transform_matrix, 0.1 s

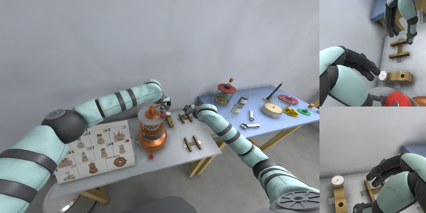R 532 -287 224, 37 43 -82, 76 -65 0, 39, tips 12 14 105, 20 65 105, 5 65 106. L 535 -164 275, 0 0 -100, -66 75 0, 33, tips 10 -17 104, 20 -63 106, 6 -63 105. Base. Head -14 37. Camera 126 -23 693, 71 -19 -67, -24 -97 2
right matrix: 0.535 0.758 0.374 0.532 0.622 -0.653 0.433 -0.287 0.572 0.001 -0.820 0.224; gripper: 0.039; thumb: 0.012 0.014 0.105; index: 0.020 0.065 0.105; middle: 0.005 0.065 0.106
left matrix: -0.750 -0.662 0.000 0.535 -0.662 0.750 0.004 -0.164 -0.002 0.003 -1.000 0.275; gripper: 0.033; thumb: 0.010 -0.017 0.104; index: 0.020 -0.063 0.106; middle: 0.006 -0.063 0.105
base: 0.000 0.000 0.000
head: -0.245 0.647

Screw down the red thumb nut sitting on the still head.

right matrix: 0.534 0.758 0.374 0.532 0.622 -0.652 0.433 -0.287 0.572 0.001 -0.820 0.224; thumb: 0.012 0.013 0.105
left matrix: -0.748 -0.663 0.004 0.523 -0.663 0.748 0.002 -0.178 -0.004 -0.002 -1.000 0.275; gripper: 0.032; thumb: 0.014 -0.019 0.104; middle: 0.006 -0.064 0.105
head: -0.245 0.649
